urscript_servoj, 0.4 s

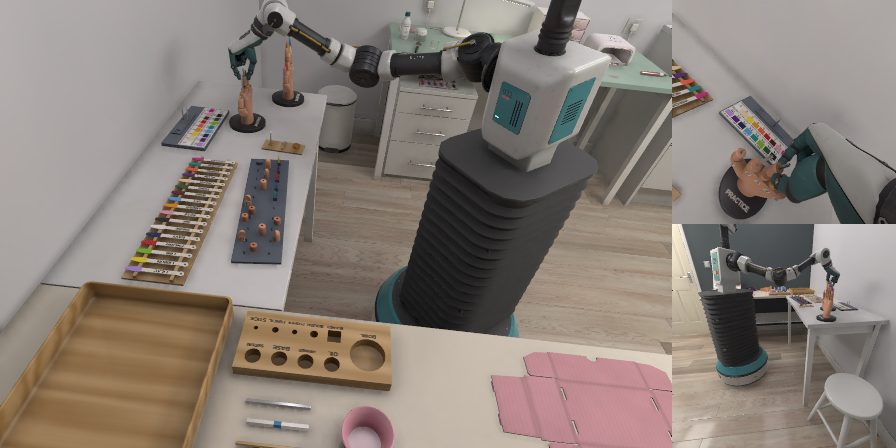R joints 55 56 63 39 -82 1, 516 -683 955, -1 0 -100, 89 -45 -1, 4, tips 16 32 124, 16 58 126, 7 45 63, -10 43 56, -22 41 51. Torso joints 246. Base. Camera 996 559 1516, -44 -60 -66, -85 53 8
servoj([0.9559, 0.9689, 1.0968, 0.6727, -1.4347, 0.0138])
rq_move(244)
set_thumb([0.016, 0.032, 0.124])
set_index([0.016, 0.058, 0.126])
set_middle([0.007, 0.045, 0.063])
set_ring([-0.010, 0.043, 0.056])
set_little([-0.022, 0.041, 0.051])
set_torso([0.246])
set_base([0.000, 0.000, 0.0000])

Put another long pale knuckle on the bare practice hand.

servoj([0.9205, 0.9721, 1.0992, 0.6879, -1.4050, 0.0222])
rq_move(239)
set_thumb([0.016, 0.030, 0.124])
set_index([0.015, 0.061, 0.126])
set_middle([0.006, 0.045, 0.063])
set_ring([-0.010, 0.043, 0.057])
